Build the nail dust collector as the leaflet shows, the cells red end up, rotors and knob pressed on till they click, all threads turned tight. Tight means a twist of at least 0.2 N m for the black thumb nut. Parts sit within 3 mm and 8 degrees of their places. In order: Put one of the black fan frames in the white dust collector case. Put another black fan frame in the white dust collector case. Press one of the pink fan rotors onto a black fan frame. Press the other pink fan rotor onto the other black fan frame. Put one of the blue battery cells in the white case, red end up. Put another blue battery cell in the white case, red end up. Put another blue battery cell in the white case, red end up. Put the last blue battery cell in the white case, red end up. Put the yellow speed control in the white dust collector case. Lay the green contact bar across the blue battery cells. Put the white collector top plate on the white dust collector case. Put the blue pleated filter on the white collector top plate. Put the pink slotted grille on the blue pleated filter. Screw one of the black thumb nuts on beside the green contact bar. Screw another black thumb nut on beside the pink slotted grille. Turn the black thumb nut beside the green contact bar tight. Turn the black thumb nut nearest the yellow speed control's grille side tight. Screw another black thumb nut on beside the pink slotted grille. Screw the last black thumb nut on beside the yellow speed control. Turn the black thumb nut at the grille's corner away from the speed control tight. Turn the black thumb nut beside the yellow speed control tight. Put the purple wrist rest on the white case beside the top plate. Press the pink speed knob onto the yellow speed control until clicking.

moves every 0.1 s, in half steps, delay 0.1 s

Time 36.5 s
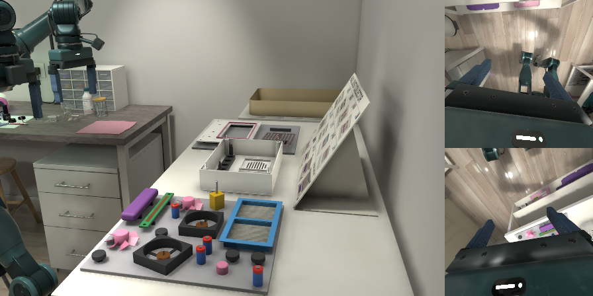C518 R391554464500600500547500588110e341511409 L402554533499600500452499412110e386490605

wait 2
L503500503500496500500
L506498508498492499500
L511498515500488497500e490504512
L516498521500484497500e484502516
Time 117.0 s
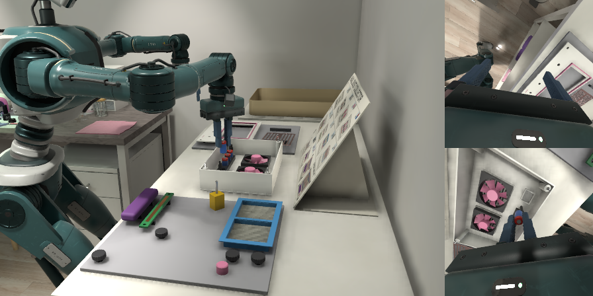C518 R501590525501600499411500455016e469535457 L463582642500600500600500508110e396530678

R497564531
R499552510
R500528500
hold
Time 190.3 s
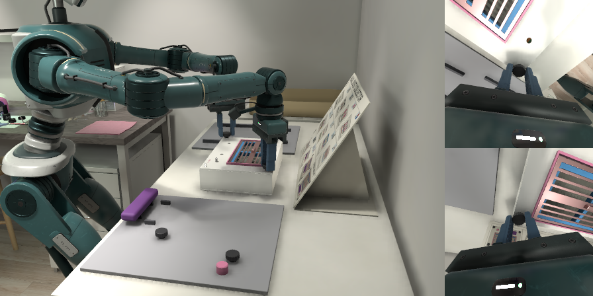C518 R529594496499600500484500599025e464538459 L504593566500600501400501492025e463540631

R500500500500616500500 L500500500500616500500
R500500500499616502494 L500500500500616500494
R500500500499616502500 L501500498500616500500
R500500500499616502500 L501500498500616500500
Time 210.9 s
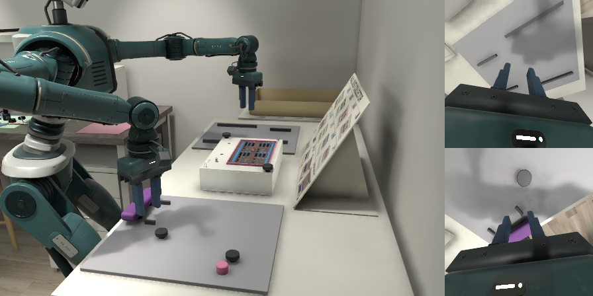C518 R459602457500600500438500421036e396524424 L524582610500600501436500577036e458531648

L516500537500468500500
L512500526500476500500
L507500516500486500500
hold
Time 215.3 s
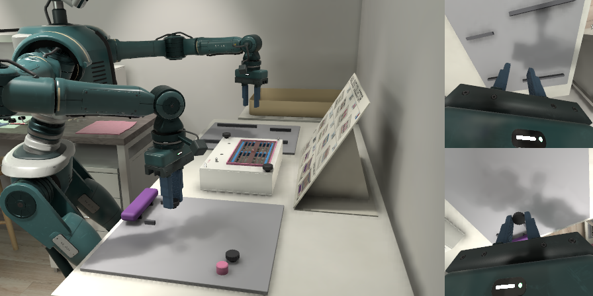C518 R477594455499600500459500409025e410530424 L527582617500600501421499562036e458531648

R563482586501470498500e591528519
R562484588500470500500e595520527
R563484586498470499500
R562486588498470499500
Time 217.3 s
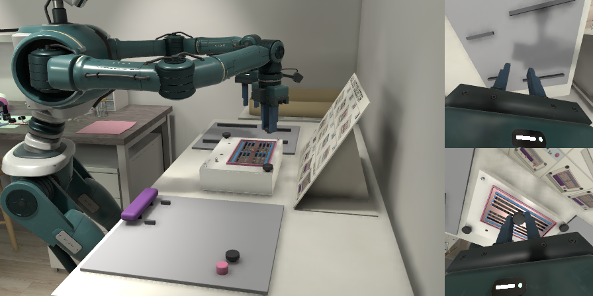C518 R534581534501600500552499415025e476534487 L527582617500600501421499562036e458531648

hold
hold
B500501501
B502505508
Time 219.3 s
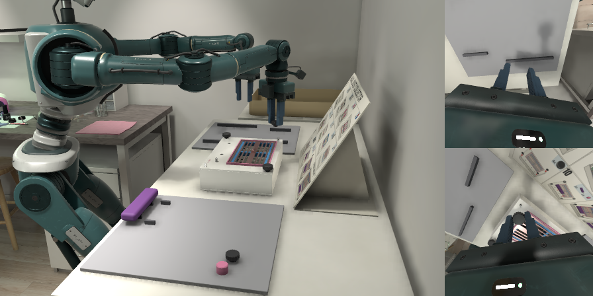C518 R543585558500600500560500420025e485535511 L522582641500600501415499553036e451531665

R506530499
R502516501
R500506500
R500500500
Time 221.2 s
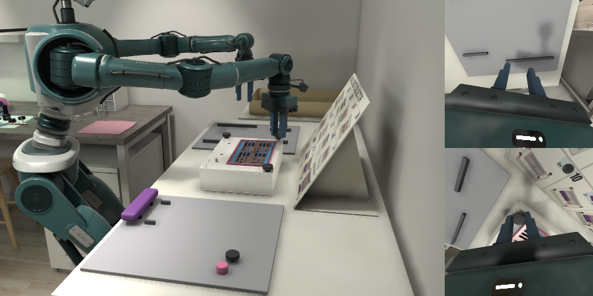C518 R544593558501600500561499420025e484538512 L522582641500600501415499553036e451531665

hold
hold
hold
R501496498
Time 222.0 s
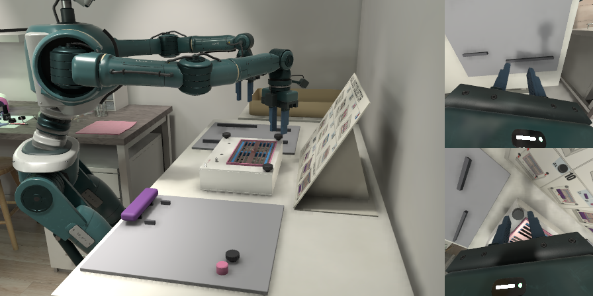C518 R543587555500600499561499420036e485535508 L522582642500600501415499553036e451531665

R472480396
R470498392502498501500
R470510389
R469512391500498500500
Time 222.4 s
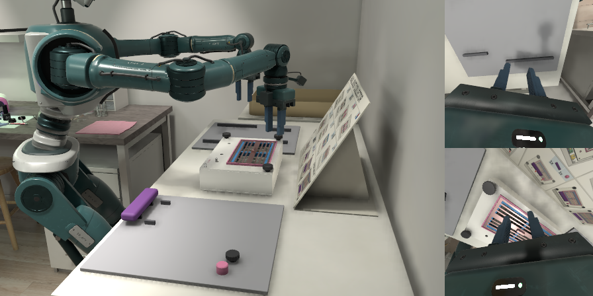C518 R537585533500600500562500421036e479536485 L522582641500600501415499553036e451531665

R469510391
R469512391499498502500
R470512389
R470512389502498501500
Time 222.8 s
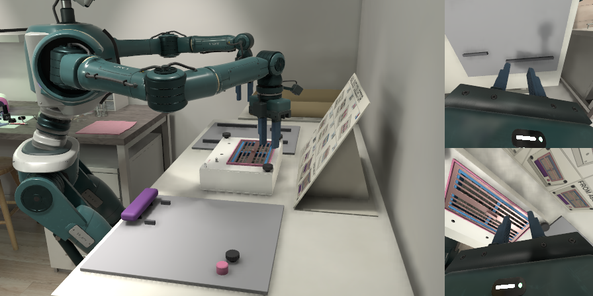C518 R530587510500600499563499422036e469537467 L522582641500600501415499553036e451531665

R469510391500498500500
R469512391500498500500
R469512391
R470512389499498502500
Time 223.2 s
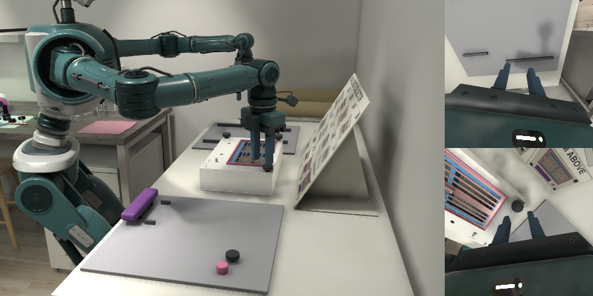C518 R524590487500600500564500423036e456537453 L522582642500600501415499553036e451531665

R469512391
R470512392500498500500
R468512388500498500500
R470510389500498500500
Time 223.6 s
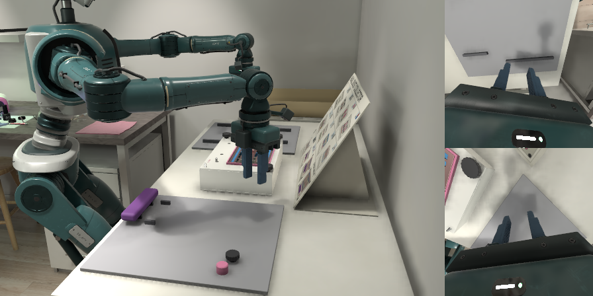C518 R517592464500600500565500424036e445535445 L522582641500600501415499553036e451531665

R469512391
R470512392500498500500
R469512391
R470512392500498500500
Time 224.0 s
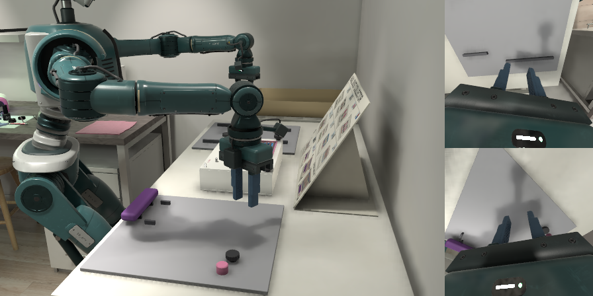C518 R511594441500600500566500425036e436533441 L522582641500600501415499553036e451531665

R469520394
R473528402
R479536428498498499500
R489536457
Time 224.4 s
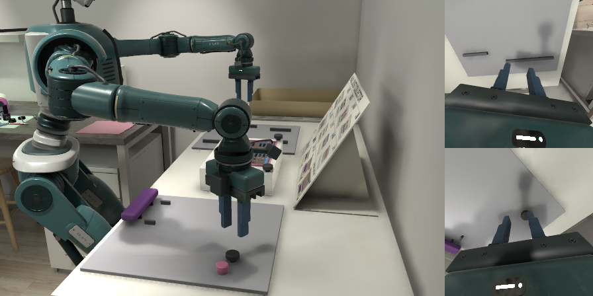C518 R505600422500600500567500426036e433533440 L522582641500600501415499553036e451531665

R495524481
hold
hold
hold
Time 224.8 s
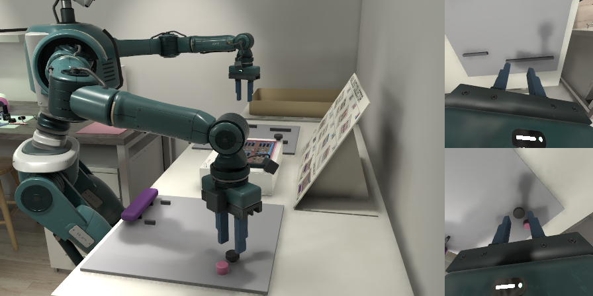C518 R504603419500600499567500426036e433534440 L522582642500600501415499553036e451531665

hold
R502512501
R502524501500500503500
R500530500
R500526500500500500500
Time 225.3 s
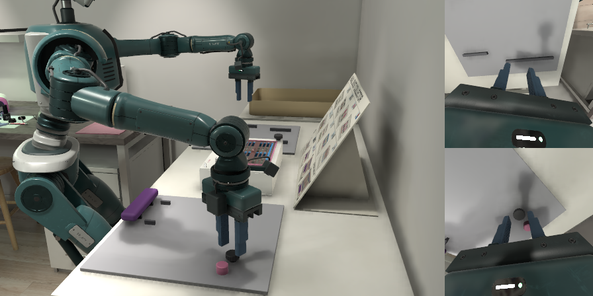C518 R504606419499600500567500426036e435535440 L522582641500600501415499553036e451531665

R498516499
hold
hold
R500498500500500500464
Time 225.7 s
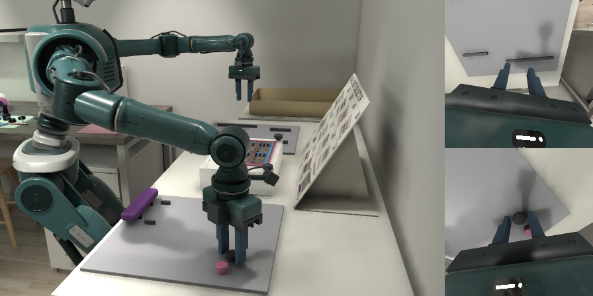C518 R504609419499600499567500426036e435535440 L522582641500600501415499553036e451531665

hold
R502500501
hold
hold
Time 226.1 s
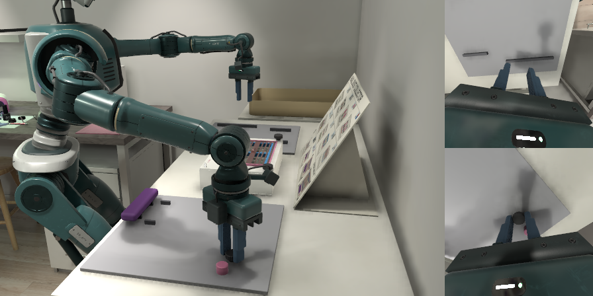C518 R504609419499600499567500426025e435535440 L522582641500600501415499553036e451531665

hold
R500480500
R499456504500498500500
R498440530500490500500
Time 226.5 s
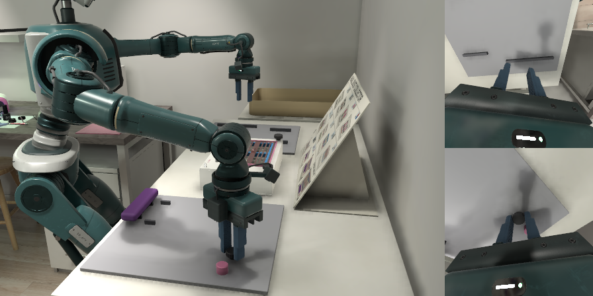C518 R504604420499600499567500426025e434534440 L522582641500600501415499553036e451531665

R497440563500480500500
R498454590500472500500
R498472602502468501500
R499484608502466501500
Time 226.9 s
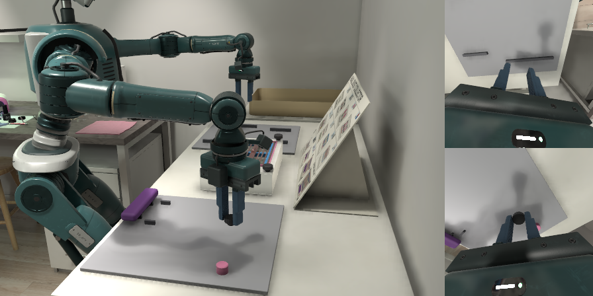C518 R504595436500600499580500440025e430531438 L522582642500600501415499553036e451531665

R500488609502466501500
R500488612500466500500
R500488612500464500500
R497488610502464501500
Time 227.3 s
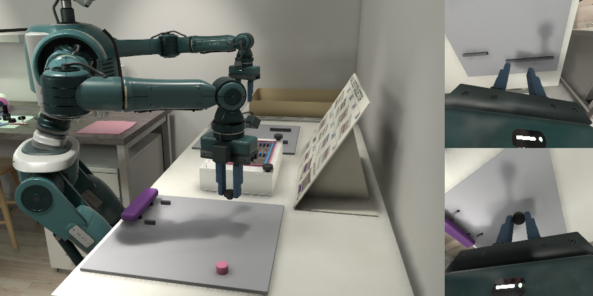C518 R504592459500600499592500461025e432532439 L522582641500600501415499553036e451531665

R498490612502466501500e535506511
R499490611500466500500e543506517
R500488609500466500500e547508521
R499490611502466501500
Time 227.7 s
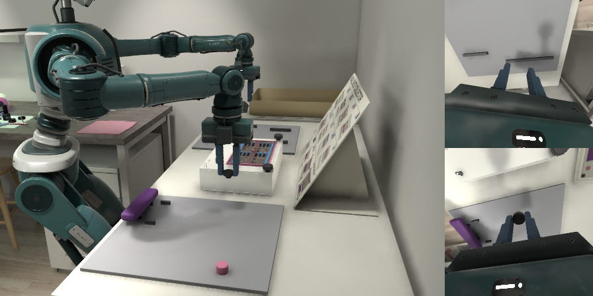C518 R504590483500600499599500486025e441534443 L522582641500600501415499553036e451531665

R497490610502466501500
R499490611500464500500
R499488611500464500500
R499488611500464500500
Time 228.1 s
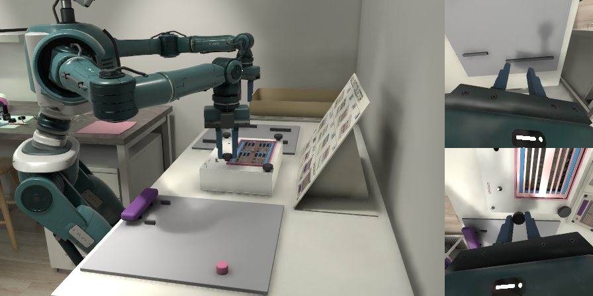C518 R503588506500600499599501511025e453537451 L522582641500600501415499553036e451531665

R499488611501466498500
R499490611503466500500e564502564
R499488611502466501500
R499488611500466500500
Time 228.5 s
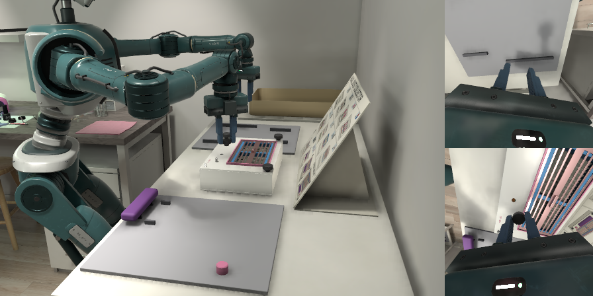C518 R503585529500600500593500536025e467538464 L522582641500600501415499553036e451531665

R499490611500466500500
R499490611500464500500
R499488611500464500500
R499488608501466498500
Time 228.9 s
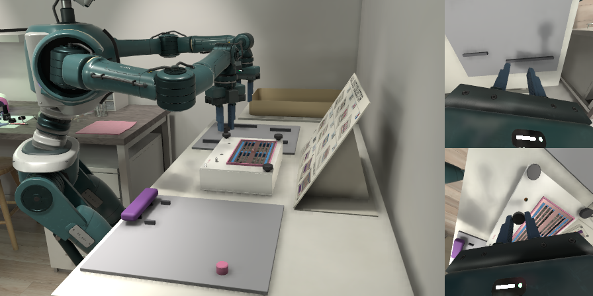C518 R503583552499600499581501558025e478538483 L522582641500600501415499553036e451531665

R498490602501468498500
R498492584501474498500
R498494558503482500500
R500496528
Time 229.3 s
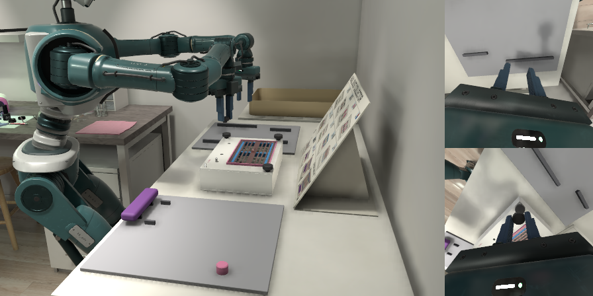C518 R503581570500600500569500573025e483537499 L522582642500600501415499553036e451531665

R501498508500498500500
R502500501500500500500
hold
B500500499
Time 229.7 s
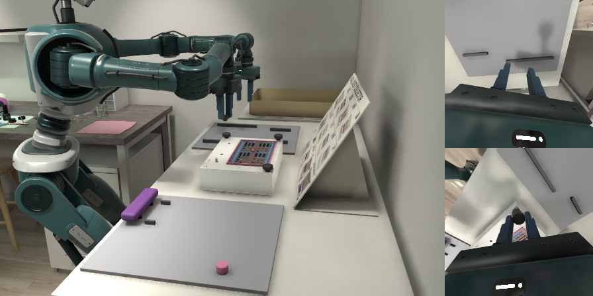C518 R503581571500600500568500573025e483537500 L522582641500600501415499553036e451531665

R498500499 B500499492
B500499480
B500498464
B499497450
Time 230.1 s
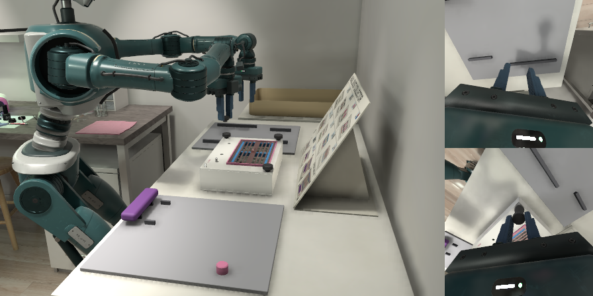C518 R503581564500600500572500570025e480537494 L526582634500600501418499558036e456531661

B499496439
B499496431
B500495426
B500495425
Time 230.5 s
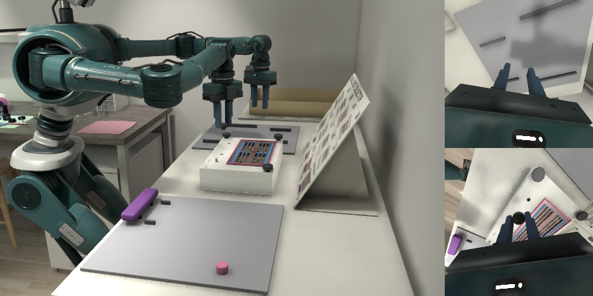C518 R500581540500600500584500554025e464537475 L537582603500600501431499572036e473531643

B500495425
B499496430
B499496439
B499497449
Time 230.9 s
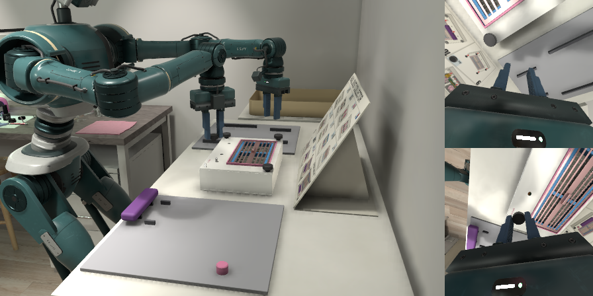C518 R493581514500600500593500536025e444537459 L541582569500600501447499585036e487531622

B500498462
B500499477
hold
hold
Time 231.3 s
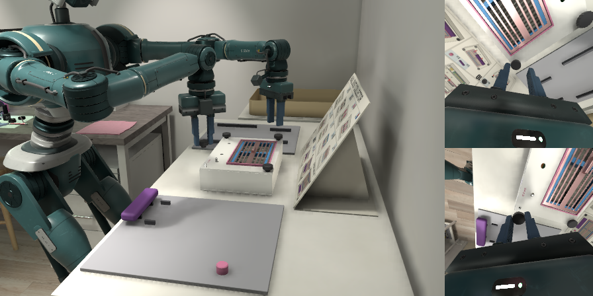C518 R488581505500600500596500529025e435537454 L541582556500600501454499589036e491531613

hold
hold
hold
R501502498500494500500 L507510501500502500500
R501506498500486500500 L513518503500504500500
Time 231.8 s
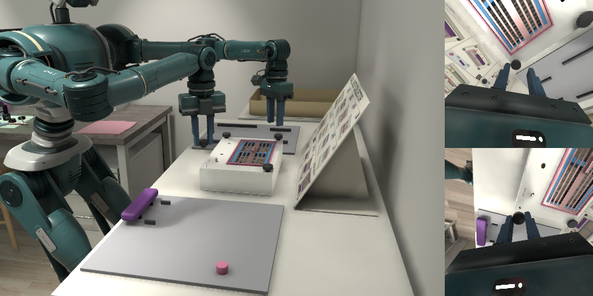C518 R488581506500600500596500530025e436537454 L541582557500600501454499589036e491531613

R504518498500478500500 L514524502500504500500
R505530497500474500500 L513520500500504500500
R504538498500482500500 L508512499
R501538498500492500500
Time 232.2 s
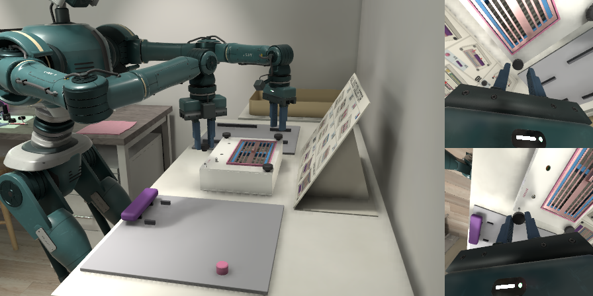C518 R489585505500600500590500544025e435539454 L544586557500600501456499590036e491532610

R500524500
hold
hold
hold
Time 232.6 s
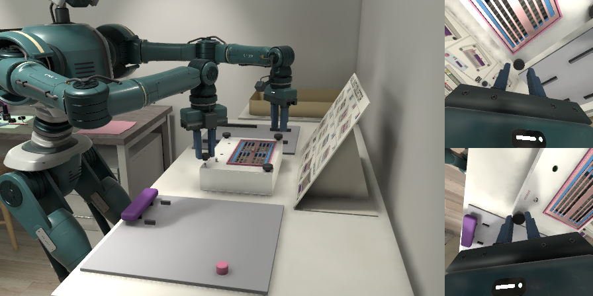C518 R489590505500600500589500545025e435541454 L544586557500600501457499590036e491532610

hold
R500506500 L500514500
R500510500 L498526499500500497500
R501512498 L498532499
R501510498 L500526500500500500464
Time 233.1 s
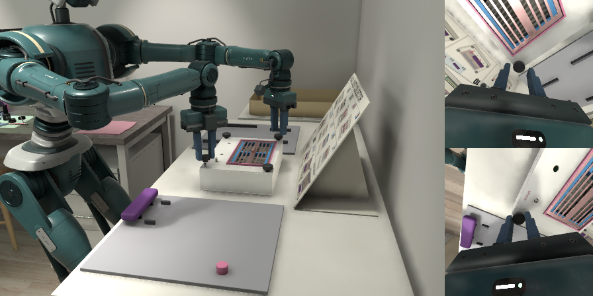C518 R489591505500600500589500545025e435541454 L544590557501600501457500590036e491534611

R500508500 L500516500
R500508500
hold
hold
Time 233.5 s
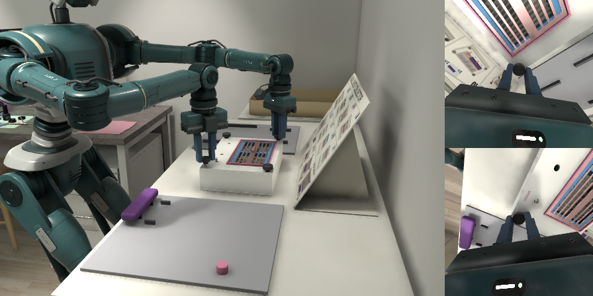C518 R490592505500600500589500545025e435542454 L544592557501600501457500590025e490535611

R500500500
R500494500
hold
R500496503
R500502503
R500506500
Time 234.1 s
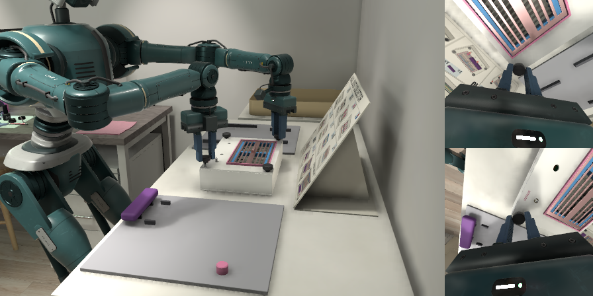C518 R489591505500600500589500545025e435541454 L544592557501600501457500590025e490535611

R500508500
R500506500
R500506500
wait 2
R500500500
R500494500
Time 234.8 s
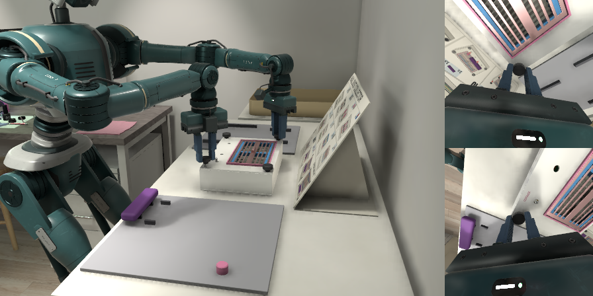C518 R490592505500600500589500545025e435542454 L544592557501600501457499590025e490535610

hold
hold
R498502499
R501506498
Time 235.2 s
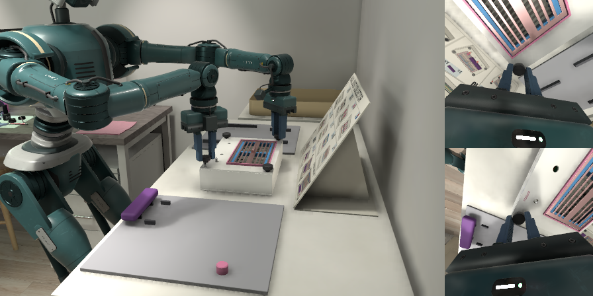C518 R489591505500600500589500545025e435541454 L544592557501600501457499590025e490535611

R501506498
R503504500
hold
R502502501
hold
R499502502
hold
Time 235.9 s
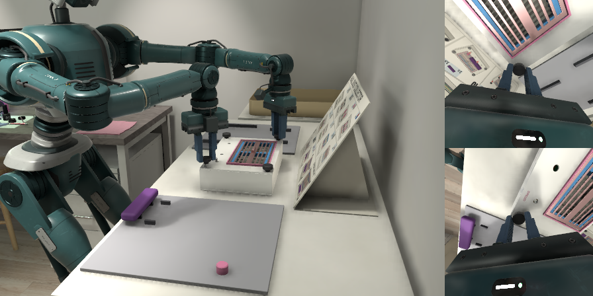C518 R490592505500600500589500545025e435542454 L544592557501600501457499590025e490535611

R497502500
R497502500
hold
R498502499
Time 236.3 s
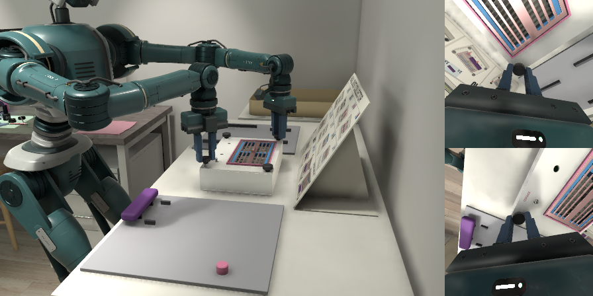C518 R489592505500600500589500545025e435542454 L544592557501600501457499590025e490535611

hold
R500502497
hold
R501500498
R503500500
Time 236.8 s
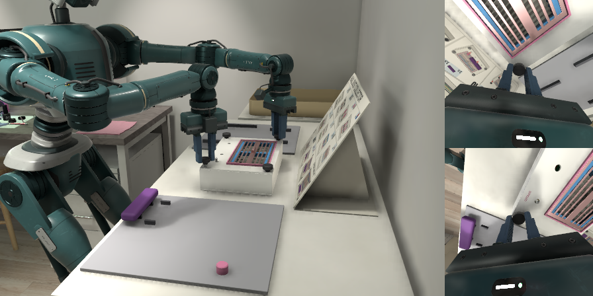C518 R489592505500600500589500546025e435542454 L544592557501600501457499590025e490535611

hold
hold
R503502500
R502502501
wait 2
R500506500 L498504499
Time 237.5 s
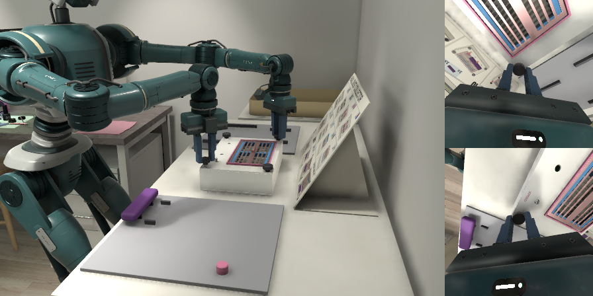C518 R489592505500600500589500545025e435542454 L544592557501600501457499590025e490535611

R500510500498506499500 L498506499500508500500
R500510500500540500500 L498506499500542500500
R500504500500578500500 L500506500500582500500
R503504500500600500500 L500506500500602500500
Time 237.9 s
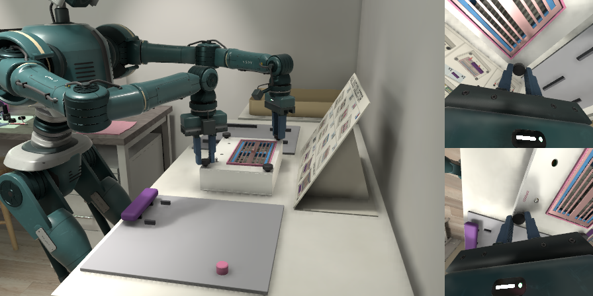C518 R489593505500600500598500520025e435543454 L544592557501600501484499599025e490535610

R503504500500604500500 L499506502500606500500
R503504500500606500500 L499506502500608500500
R503504500500604500500 L499506502502606501500
R503504500500604500500 L499506502502606501500
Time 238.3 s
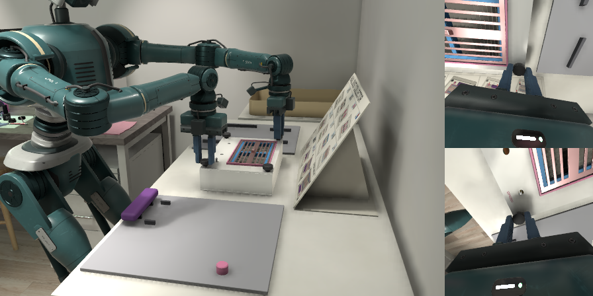C518 R489593505500600500585500448025e435545454 L544592556501600500556499583025e490535611

R503504500500604500500 L499506502502608501500
R503504500500606500500 L499506502503608500500
R503504500500606500500 L500506503503606500500
R503504500500606500500 L500506503503606500500
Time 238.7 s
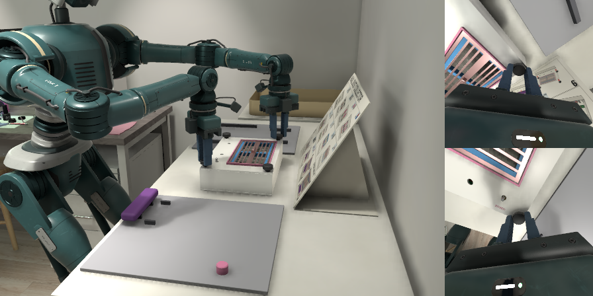C518 R489593505500600500527500404025e434547455 L544592556501600500598499521025e490535611

R503504500500604500500 L500506503503606500500
R501504498500604500500 L500506503501608498500
R501504498500604500500 L502506504501608498500
R501504498500604500500e498522506 L502506504501606498500
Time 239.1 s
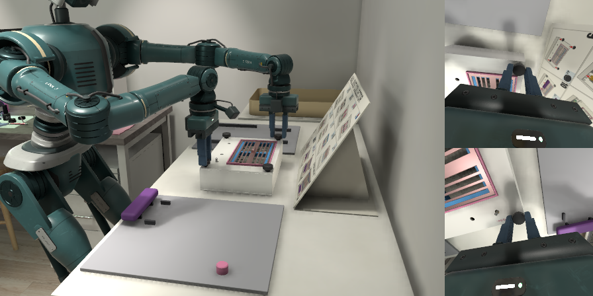C518 R489593505500600500455500411025e434549456 L543592556501600500585499448025e490535611

R501504498500606500500e499508502 L503506503503606500500
R501502498500606500500 L503506503503606500500
R501504498500604500500e498500499 L503506503501606498500
R501504498500604500500 L503506503501606498500
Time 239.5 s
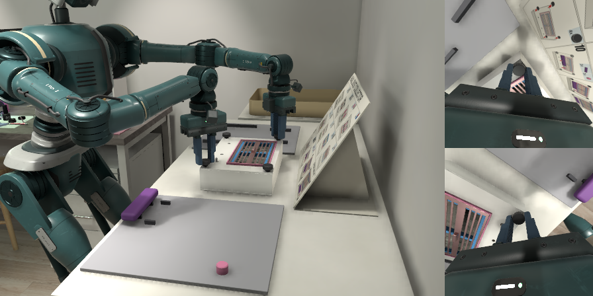C518 R489593505500600500406500465025e434551456 L543592557501600500527500404025e490534611

R501504498500604500500 L503506503501608498500
R501504498500604500500 L504506501501608498500
R501504498500598500500 L504506501501600498500
R501504498500562500500 L503506500501564498500
